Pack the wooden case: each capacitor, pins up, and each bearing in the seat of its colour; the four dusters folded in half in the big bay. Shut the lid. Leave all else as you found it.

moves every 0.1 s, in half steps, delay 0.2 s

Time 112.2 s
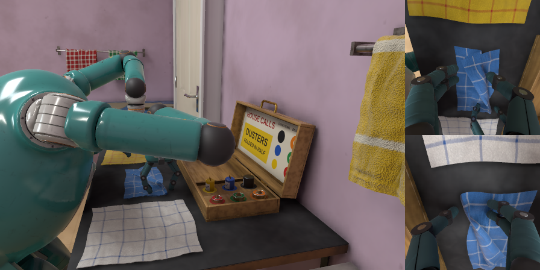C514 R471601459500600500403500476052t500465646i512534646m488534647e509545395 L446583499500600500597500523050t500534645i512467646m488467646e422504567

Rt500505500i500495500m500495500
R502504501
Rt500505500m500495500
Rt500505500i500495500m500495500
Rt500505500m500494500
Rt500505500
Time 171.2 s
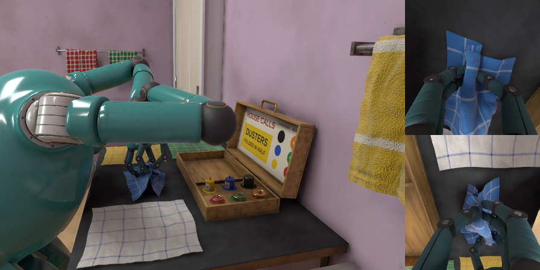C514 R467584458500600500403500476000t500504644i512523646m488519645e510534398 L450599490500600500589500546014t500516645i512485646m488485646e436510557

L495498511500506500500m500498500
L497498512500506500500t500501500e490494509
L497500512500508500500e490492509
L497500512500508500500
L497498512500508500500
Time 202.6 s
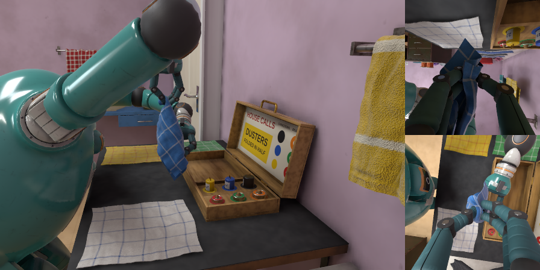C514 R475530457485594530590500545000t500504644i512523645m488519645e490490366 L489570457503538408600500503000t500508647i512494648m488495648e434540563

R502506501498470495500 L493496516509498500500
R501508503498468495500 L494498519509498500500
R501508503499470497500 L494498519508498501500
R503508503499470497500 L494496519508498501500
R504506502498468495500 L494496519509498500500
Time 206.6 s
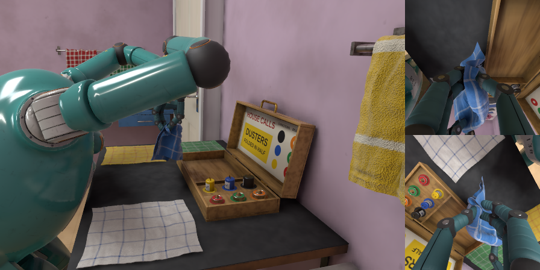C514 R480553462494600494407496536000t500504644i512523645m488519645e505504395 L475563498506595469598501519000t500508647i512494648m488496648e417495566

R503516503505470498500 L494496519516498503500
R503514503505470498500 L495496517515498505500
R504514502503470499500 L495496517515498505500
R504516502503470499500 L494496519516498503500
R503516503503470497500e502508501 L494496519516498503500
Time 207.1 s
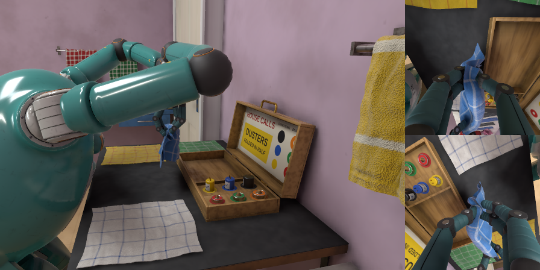C514 R481557463497600497400497507000t500504644i512523645m488519645e506508395 L473562503503599484598501522000t500508647i512494648m488496648e418491563

R503514503503470497500e501504498 L493496516516498503500
R503512503503472497500 L494496515516498503500e502482486
R504512502503478499500 L494498513512500503500e501484487
R504508502503484499500 L498496510508500501500
R502506501500490500500 L499500506506500501500
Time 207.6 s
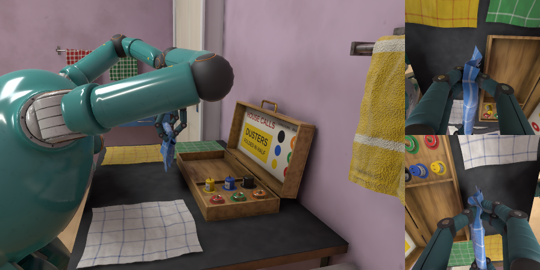C514 R482560464500600499402500481000t500504644i512523645m488519645e507510395 L471561508501600498597500523000t500508647i512494648m488496648e418487560

R500502500500494500500
L499500502
R500500500
hold
hold
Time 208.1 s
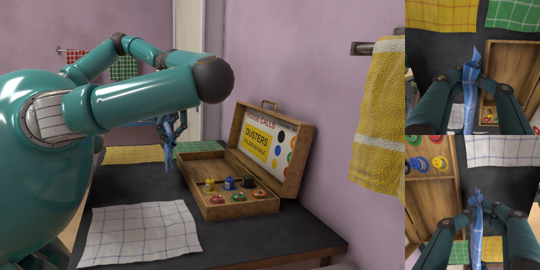C514 R482561464500600500403500476000t500504644i512523645m488519645e507511394 L471561509500600500597500523000t500508647i512494648m488496648e418486559

hold
hold
hold
hold
R508502501 L506502501
R518504504 L516504503
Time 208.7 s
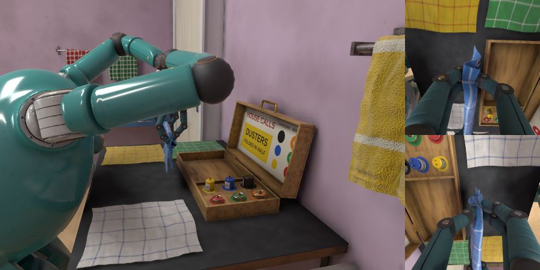C514 R482561464500600500403500476000t500504644i512523645m488519645e507511394 L471561509500600500597500523000t500508647i512494648m488496648e418486559

R530506507 L525506507
R538506508 L535506509
R542506510 L537508510
R542508510 L538508508
R542510510 L538508508
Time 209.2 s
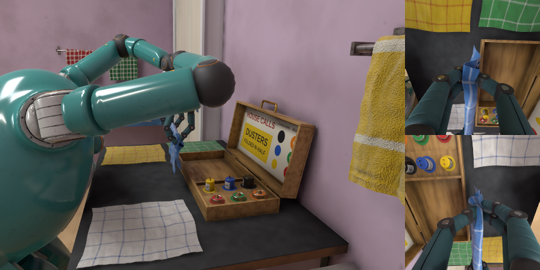C514 R490563466500600500403500476000t500504644i512523645m488519645e507513394 L478563511500600500597500523000t500508647i512494648m488496648e422489558

R540510509 L537510510
R536512507 L534514508
R534516508 L532518507
R530522507 L527524508
R527528508 L525526507
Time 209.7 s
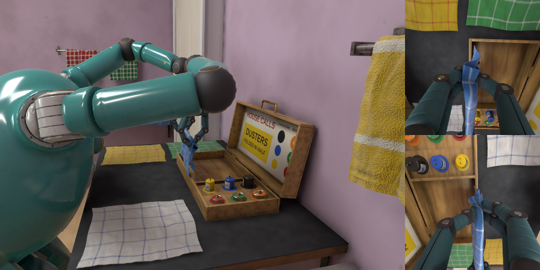C514 R500566468499600500403499476000t500504644i512523645m488519645e508517395 L488566513500600500597500523000t500508647i512494648m488496648e428493555

R524534506 L522532505
R520536504e502512501 L520536504
R520536504 L519538506
R522536505 L519536506
R522536505501500498500 L522536505e517516490
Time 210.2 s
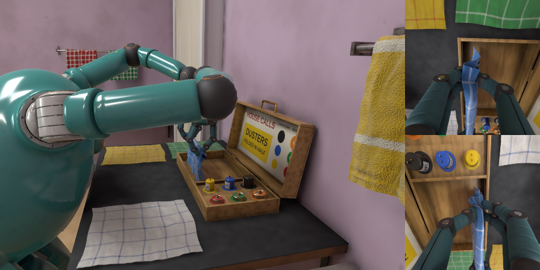C514 R507575470500600500403500476000t500504644i512523645m488519645e509521396 L494575514500600500597500523000t500508647i512494648m488496648e433498554

R524532506502500496500 L526534505502500496500
R526532505502500496500 L526532505
R528532506502500496500 L525532507500500496500
R529530508 L529530508
R529530508502500496500 L530530507502500496500
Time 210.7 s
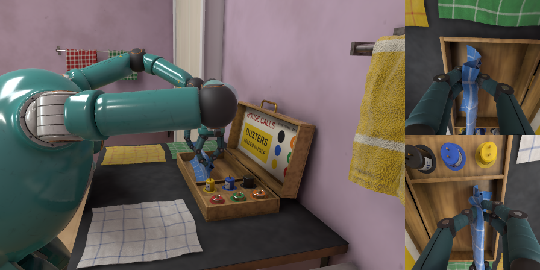C514 R514584471502600501403502476000t500504644i512523645m488519645e510526396 L501584516502600501597498523000t500508647i512494648m488496648e438503552

R532528507 L532528507502500496500
R534528508502500496500 L532528507502500496500
R534526508500500496500 L534526508500500496500
R534524508501500494500 L534524508501500494500
R535522509502500495500 L535520509502500495500
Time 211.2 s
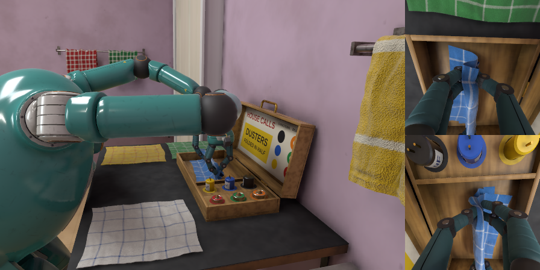C514 R522592473505600501403505476000t500504644i512523645m488519645e510530399 L509592518505600501597495523000t500508647i512494648m488496648e443510548

R535520509502500495500 L535520509502500495500
R532516507 L532518507
R525514507502500496500 L528514506500500496500
R520510504 L520510504
R514506504500500496500 L514508504502500496500
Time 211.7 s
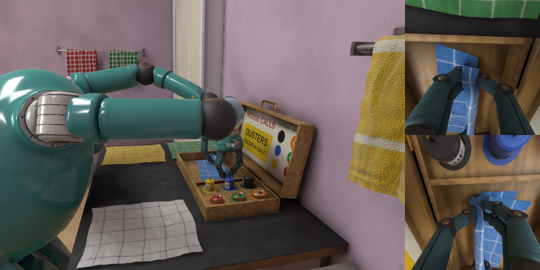C514 R531597476509600502403509476000t500504644i512523645m488519645e510533402 L518597520509600502597491523000t500508647i512495647m488496648e447516545

R507502503
Re500492500
L499508502
hold
hold
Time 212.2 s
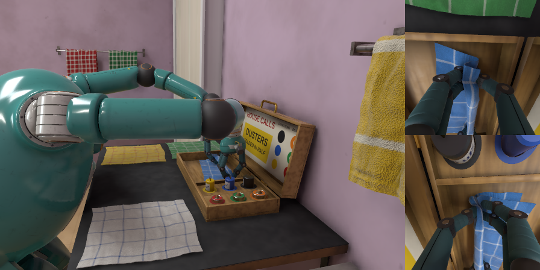C514 R533598476511599502404511476000t500504644i512523645m488519645e510532403 L520597521511599503597489523000t500508647i512495647m488496648e447517544

R499502497499500502500 L497508501499500502500
R497502497 L492508499
R493502497501500503500 L486506496
R489502495 L481506494498500504500
R487502494498500504500 L479504493
R487500494 L479504493500500504500
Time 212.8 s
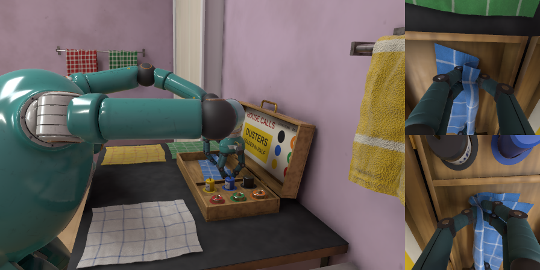C514 R531598475509600503403509476000t500504644i512523645m488519645e510533401 L518597520510599502597490523000t500508647i512495647m488496648e446516545

R489500495 L483504495
R491502496499500502500 L485504495
R493502497 L486504496499500502500
L490504498
R498500499
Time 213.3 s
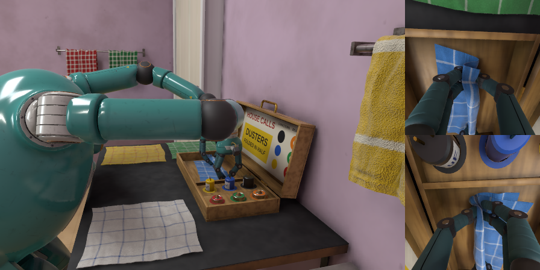C514 R529599474507600501403507476000t500504644i512523645m488519645e510533400 L514597518508600502597491523000t500508647i512495647m488496648e445515546

L496502498499500502500
hold
hold
R502498501t500500499 L500502500t500491496i500505498m500508496
R504498502t500492501i500501500m500502500 L504500502t500498498i500498499m500500498
R505498502t500477503i500504501m500507501 L505500502t500512499i500486500m500486499
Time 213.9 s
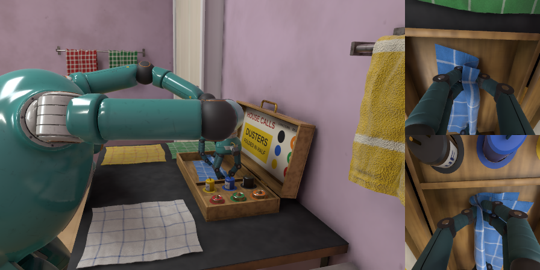C514 R528598474507600501403507476000t500504644i512523645m488519645e510533400 L514597518508600502597492523000t500508647i512495647m488496648e445515546

R506496501t500471502i500506501m500510501 L505498502t500521499i500480500m500479499
R504496500501500498500t500477501 L506496501501500498500t500521499i500479500m500477499
R504496502t500485500 L506496501
R504498502 L505496502t500505500m500492500
R505498502 L505496502
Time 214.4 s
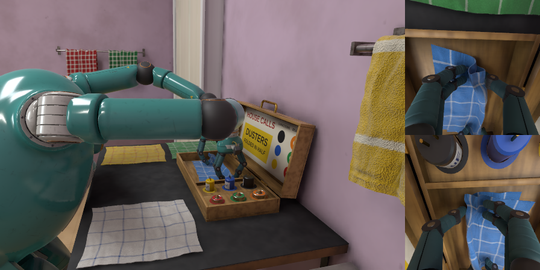C514 R530598474508600502403508476035t500476646i512528646m488527646e510532400 L515597518508600502597492523035t500527646i512475647m488476647e446515546

R504496502501500498500 L506498501501500498500
R504496502 L506498501
R504496500 L505496502
R504498500 L505496502
R505498502501500498500 L506496501501500498500
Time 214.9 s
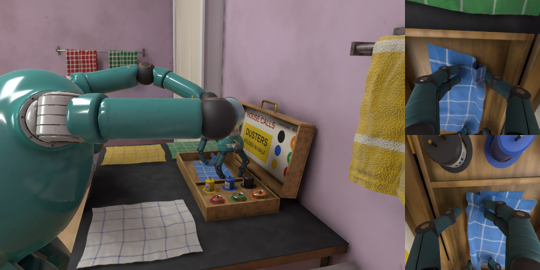C514 R531597474509600502403509476041t500470646i512528646m488529646e510532401 L517596519509600503597491523042t500530646i512471647m488471647e446515545

R505498502 L506496501
R504496502 L505496502
R504496500 L505498502
hold
hold
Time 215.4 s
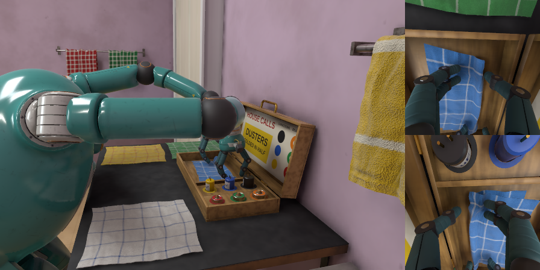C514 R532596475510600503403510476041t500470646i512528646m488529646e510532401 L518595519510599503597490523042t500530646i512471647m488471647e447515544

hold
R496500500501500498500
R490502502
R486502503500500496500
R482502505501500494500
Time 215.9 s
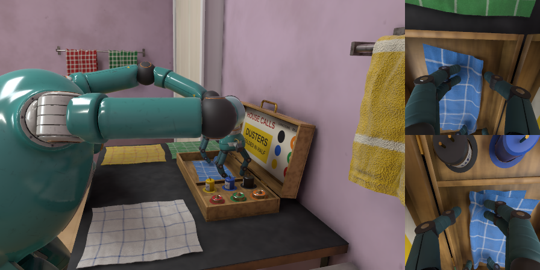C514 R531596475510599503403511476041t500470646i512528646m488529646e510532401 L519595519510599503597490523042t500530646i512471647m488471647e447515544

R481500505502500495500
R481502505502500496500
R481504505500500496500
R481504505500500496500
R481506505502500496500
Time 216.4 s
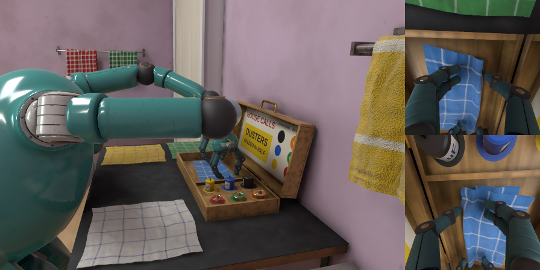C514 R527596476515599504404516476041t500470646i512528646m488529646e510532400 L519595519510599503597490523042t500530646i512471647m488471647e447515544

R483508504
R486508503
R488508503
R492506503
R495504502
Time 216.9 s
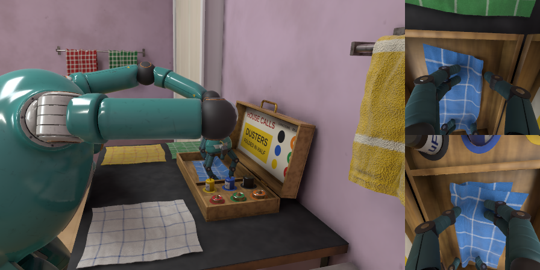C514 R522598477517598504404518476041t500470646i512528646m488529646e510533401 L519595519510599503597490523042t500530646i512471647m488471647e447515544

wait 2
Ri500501501
Ri500502501m500501501
R500502500
R503502499m500502501
R505502498
R511504496i500503500
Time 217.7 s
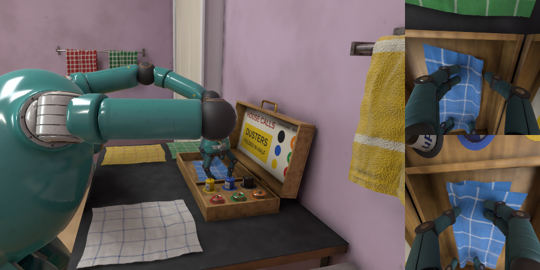C514 R522598477517598504404517476040t500470646i512528647m488528647e510533401 L519595519510599503597490523042t500530646i512471647m488471647e447515544

R515504496m500502500
R518504495
R516504494
R517504492e500494496
R518504493i500500501
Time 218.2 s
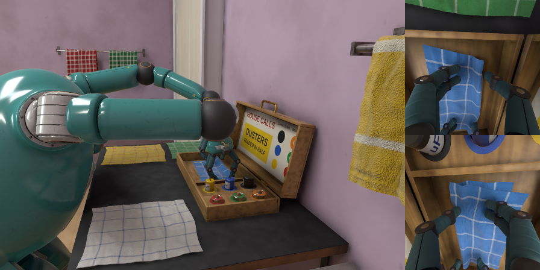C514 R525598477516599504404517476043t500470646i512530646m488530647e510533400 L519595519510599503597490523042t500530646i512471647m488471647e447515544

R516504494
R511504494m500499500
R511504496i500499500
R508504497
R505504498
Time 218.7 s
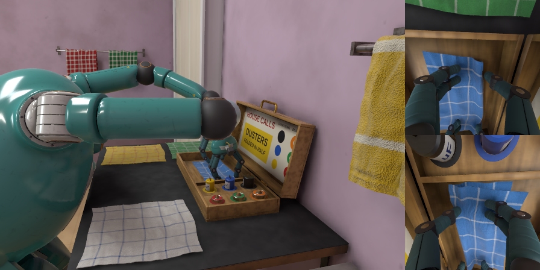C514 R528598475516599504404517476042t500470646i512530647m488530647e510532399 L519595519510599503597490523042t500530646i512471647m488471647e447515544

hold
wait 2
R499500497
R495496496m500499501
R488492497i500500501
R482488496m500499500
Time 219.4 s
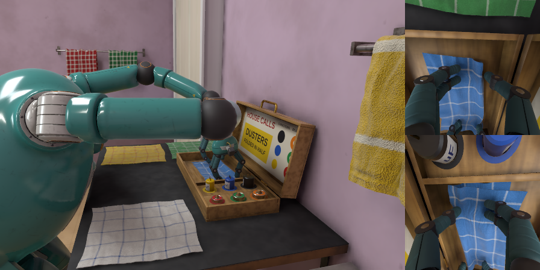C514 R528598475517599504404517476042t500470646i512529647m488529647e510532399 L519595519510599503597490523042t500530646i512471647m488471647e447515544

R476492496i500499500 L500500500499500497500
R474498495i500500499m500500499
R474500495 L500500500500500500500
R475500493m500501500
R475502493
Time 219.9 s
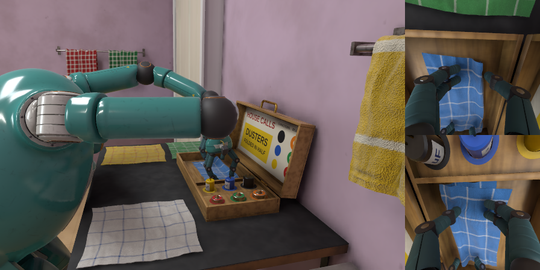C514 R521596474517598504404518476041t500470646i512529646m488528646e510531397 L519595519511599503597489523042t500530646i512471647m488471647e446515545

R476504496
R482508496
R488512497
R494512499
R496508500
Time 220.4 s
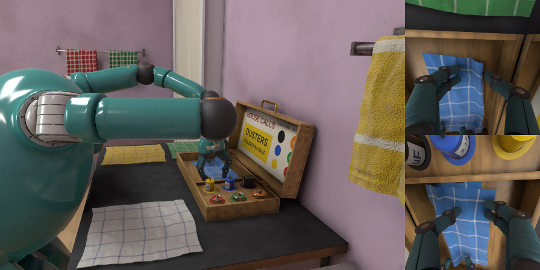C514 R516598472517598504404518477042t500470646i512529646m488529647e510532396 L519595519510599503597489523042t500530646i512471647m488471647e446515545

hold
Ri500501501
R500506500
hold
Rm500503501
R503506499i500502501
R505506498
R508506497i500502501m500504501
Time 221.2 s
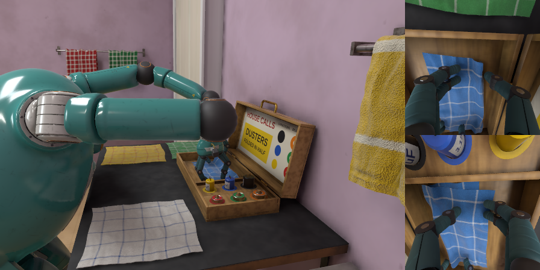C514 R516598473517598504404517476040t500470646i512528646m488528646e510532396 L519595519510599503597489523042t500530646i512471647m488471647e446515545

R511506496i500502501
R513506495
R513506495
R513506495
R513506495m500500501
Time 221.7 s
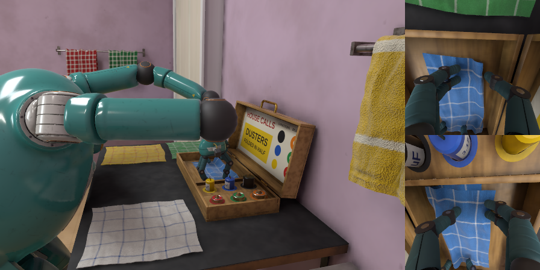C514 R518598472516599505404517476042t500470646i512529647m488530647e510532395 L519595519510599503597489523042t500530646i512471647m488471647e446515545

R513506495
R511506496
R508506497
R508506497
Rm500499500
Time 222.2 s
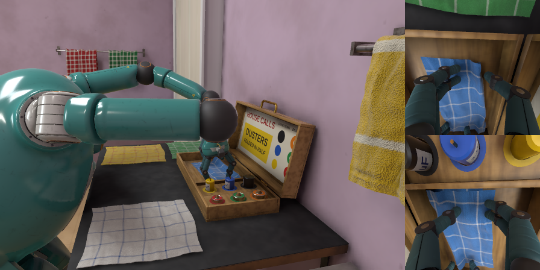C514 R520598471516599505404517476042t500470646i512530647m488530647e510532395 L519595519510599503597489523042t500530646i512471647m488471647e446515545

hold
hold
R501492498t500492500i500508500m500508500 L500488500t500508500i500492500m500492500
R497478497499500502500t500486499i500517499m500516499 L496474498t500514500i500486500m500486500
R493458495498500504500i500515499m500514499 L492458494
R488448493498500505500i500507500m500508500e498466495 L486450492e487462499
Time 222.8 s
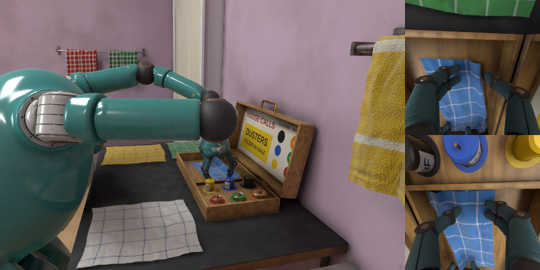C514 R520597471516599504404517476049t500467646i512533647m488533647e510531394 L519593519510599503597489523050t500534646i512467647m488467647e446513545

R485450485498498505500t500497500i500501500m500502500 L478454481499498502500
R480458476498496505500 L468466469499496502500i500499500
R479466469498496505500 L463474460498494504500
R476470465498496504500 L460478456498494504500
R475474463498496504500 L456480455498496504500
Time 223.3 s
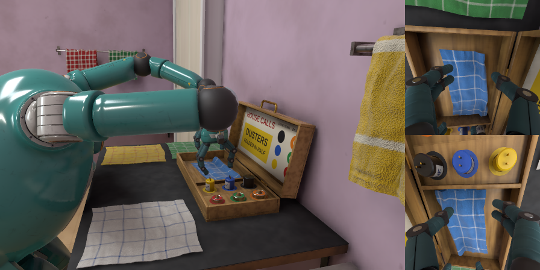C514 R516585467512599503404512474070t500456645i512544647m488544647e509524390 L513582514510599502596490525070t500544646i512457647m488457647e442504545

R476474461498496505500 L456480455498496504500
R477474464498494505500 L458480456500494504500
R477474464498494505500 L457482453500494504500
R476480461498494505500 L458486451498496504500
R475486458499496506500 L458492451498496504500
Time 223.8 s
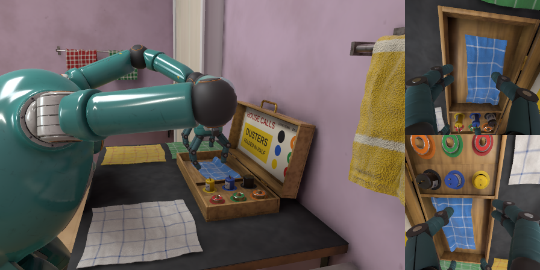C514 R509577457508600502405508470070t500456645i512544647m488543647e506520380 L501576501507600502595493530070t500544646i512457647m488457647e440497544

R474496456500496504500 L458498451499494502500
R475502452499494502500 L458502451499494502500
R475508452498494504500 L458506451498494504500e503484477
R475508452498494504500 L459508449498494504500
R476510450499494502500 L459510449498494504500
